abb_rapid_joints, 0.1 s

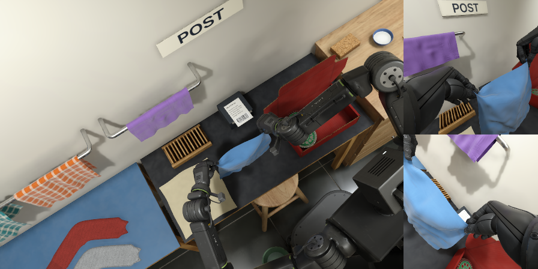R joints 139 10 -118 110 87 -61 97, 481 38 282, 8 1 -100, 100 4 8, 0, tips 13 37 105, 20 43 106, 5 41 107, -11 38 102, -23 40 92. L joints 39 66 -17 108 -76 56 -172, 517 248 282, 9 -61 -78, -86 35 -37, 0, tips 11 -39 105, 19 -43 106, 2 -42 107, -11 -38 102, -24 -40 92. Torso joints 658. Base. Camera 138 340 1502, 38 -10 -92, -67 -72 -19
T_ROB_R: MoveAbsJ [138.6,10.2,-118.4,109.8,86.9,-60.5,97.3], vmax, fine, tool0;
T_ROB_R: g_MoveTo 0.0;
T_ROB_R: Set_thumb [12.7,37.3,105.2];
T_ROB_R: Set_index [19.7,42.9,105.8];
T_ROB_R: Set_middle [5.5,41.4,106.7];
T_ROB_R: Set_ring [-10.8,38.2,102.2];
T_ROB_R: Set_little [-23.4,40.2,91.8];
T_ROB_L: MoveAbsJ [38.5,65.8,-17.3,107.6,-76.1,56.2,-172.5], vmax, fine, tool0;
T_ROB_L: g_MoveTo 0.0;
T_ROB_L: Set_thumb [10.7,-39.2,104.5];
T_ROB_L: Set_index [19.3,-43.0,105.8];
T_ROB_L: Set_middle [2.2,-41.7,106.6];
T_ROB_L: Set_ring [-10.8,-38.0,102.4];
T_ROB_L: Set_little [-23.5,-40.1,92.0];
Set_torso [658.4];
Set_base [0.0,0.0,0.0];

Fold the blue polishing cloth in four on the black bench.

T_ROB_R: g_MoveTo 0.1;
T_ROB_R: Set_thumb [15.4,63.4,93.2];
T_ROB_R: Set_index [15.6,27.1,98.4];
T_ROB_R: Set_middle [4.3,31.9,101.7];
T_ROB_R: Set_ring [-10.8,38.1,102.2];
T_ROB_R: Set_little [-23.3,40.2,91.8];
T_ROB_L: MoveAbsJ [38.5,65.8,-17.2,107.6,-76.1,56.2,-172.5], vmax, fine, tool0;
T_ROB_L: Set_thumb [15.4,-64.0,93.2];
T_ROB_L: Set_index [16.3,-26.4,98.8];
T_ROB_L: Set_middle [4.1,-32.7,101.6];
T_ROB_L: Set_ring [-10.7,-38.8,102.3];
T_ROB_L: Set_little [-23.4,-40.3,91.9];
